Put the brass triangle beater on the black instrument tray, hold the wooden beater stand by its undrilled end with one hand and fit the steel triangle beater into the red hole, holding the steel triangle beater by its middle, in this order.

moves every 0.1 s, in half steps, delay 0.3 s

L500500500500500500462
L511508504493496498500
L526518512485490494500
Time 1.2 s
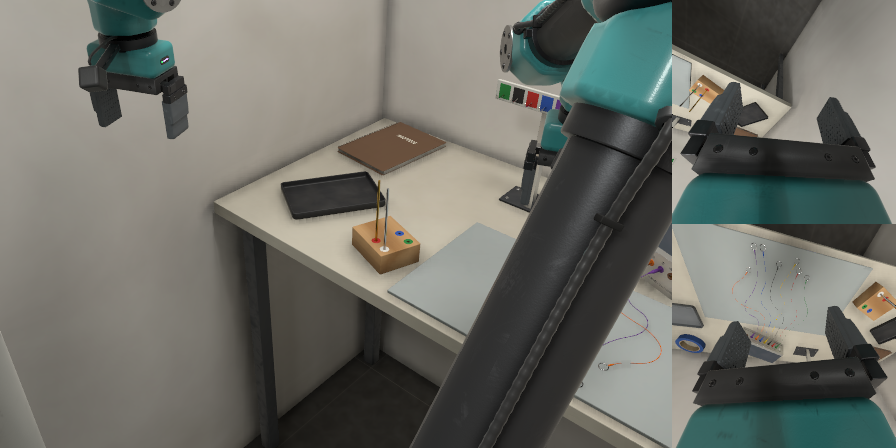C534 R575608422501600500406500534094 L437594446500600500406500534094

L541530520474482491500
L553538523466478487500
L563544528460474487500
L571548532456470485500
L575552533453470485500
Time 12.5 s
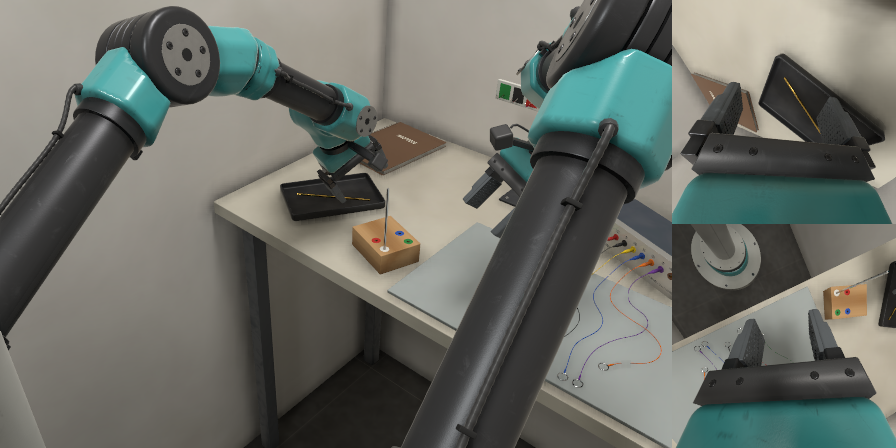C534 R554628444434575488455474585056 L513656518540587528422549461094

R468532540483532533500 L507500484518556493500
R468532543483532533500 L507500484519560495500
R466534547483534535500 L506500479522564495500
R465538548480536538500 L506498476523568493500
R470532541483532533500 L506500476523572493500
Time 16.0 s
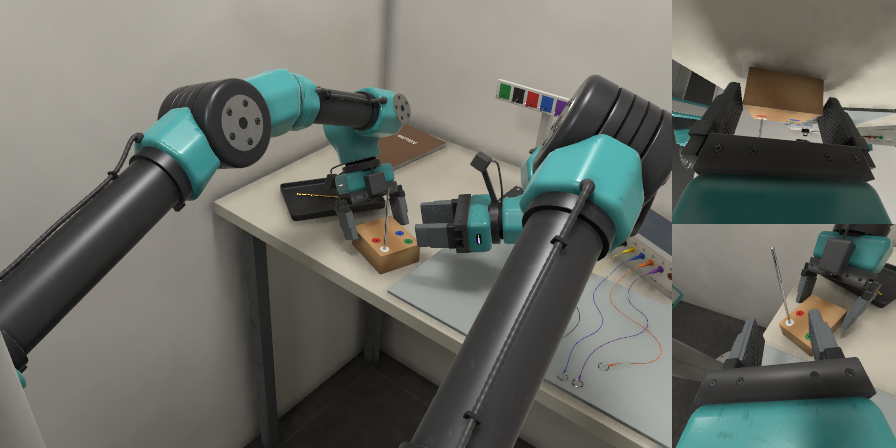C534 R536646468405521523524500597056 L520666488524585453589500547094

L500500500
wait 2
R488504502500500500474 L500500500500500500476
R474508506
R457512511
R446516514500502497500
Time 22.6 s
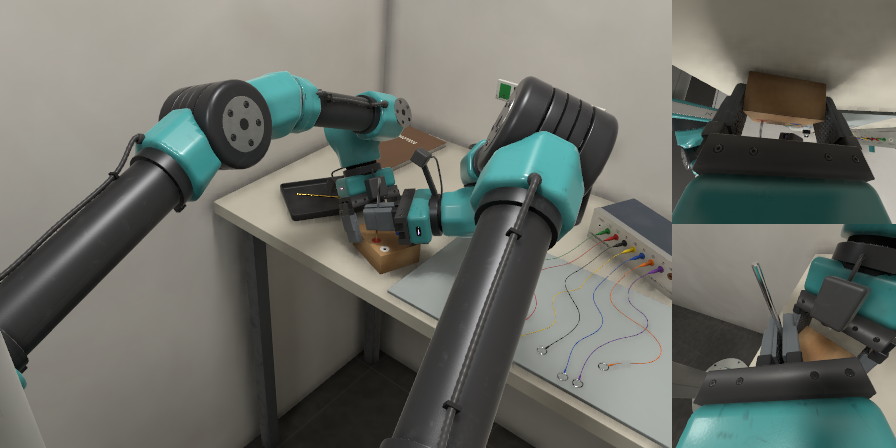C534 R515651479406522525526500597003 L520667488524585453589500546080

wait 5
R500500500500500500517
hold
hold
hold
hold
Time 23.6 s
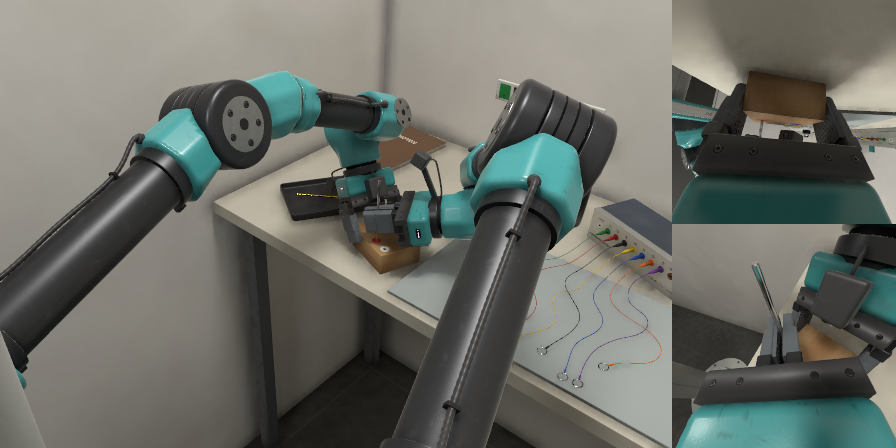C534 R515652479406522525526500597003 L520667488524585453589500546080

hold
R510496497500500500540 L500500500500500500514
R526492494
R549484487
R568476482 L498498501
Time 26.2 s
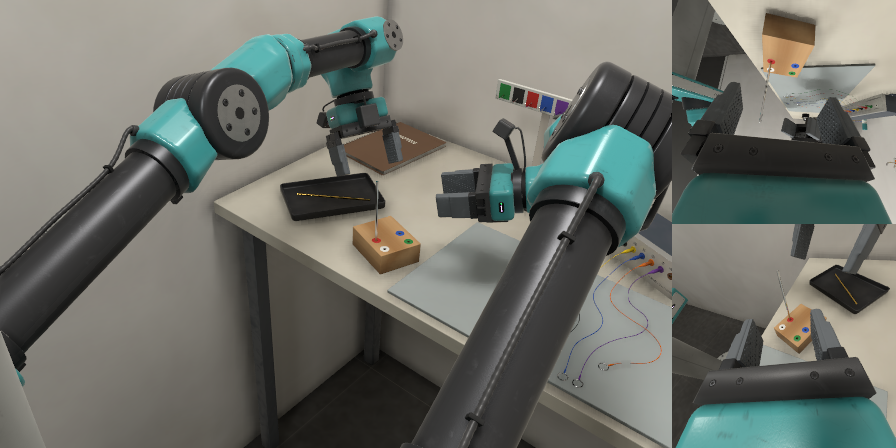C534 R543634471406522525526500597060 L516637496524585453589500546094

done
